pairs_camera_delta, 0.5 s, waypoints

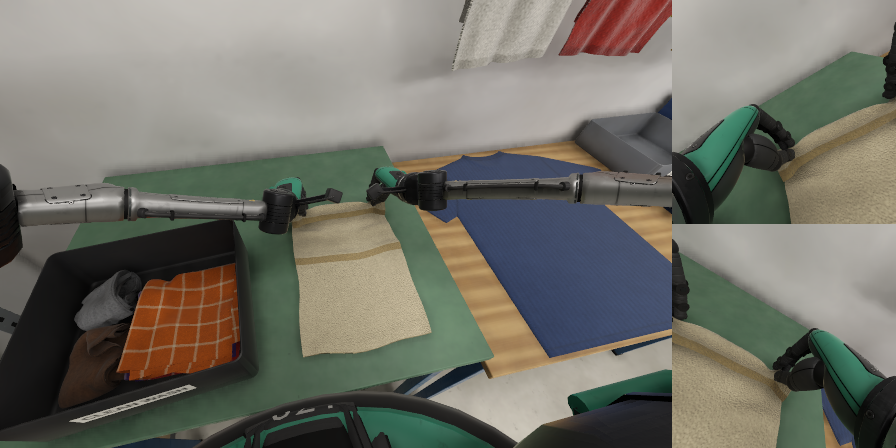R 97 -66 696, -23 45 86, -19 -89 41, 0, tips 15 38 126, 24 51 126, 6 53 126, -10 43 56, -22 42 51. L -84 -41 672, 12 40 91, 20 89 -41, 1, tips 15 -35 125, 23 -50 125, 8 -51 127, -10 -43 56, -22 -42 51. Base. Head -11 49. Camera 1410, 1 -64 -77

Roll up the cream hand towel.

R: position x=+4 y=+12 z=-12 rotation rx=+8.8 ry=-1.5 rz=+1.3 grip=+1 thumb thumb_x=+1 thumb_y=+18 thumb_z=-6 index index_x=-2 index_y=-8 index_z=-3 middle middle_x=-1 middle_y=-8 middle_z=-4 ring ring_x=+0 ring_y=-1 ring_z=+0 little little_x=+0 little_y=+0 little_z=+0 | L: position x=+2 y=+12 z=-12 rotation rx=+8.4 ry=-1.6 rz=+1.5 grip=-1 thumb thumb_x=+1 thumb_y=-18 thumb_z=-6 index index_x=-2 index_y=+6 index_z=-2 middle middle_x=-2 middle_y=+10 middle_z=-5 ring ring_x=+0 ring_y=+0 ring_z=+0 little little_x=+1 little_y=+1 little_z=+1
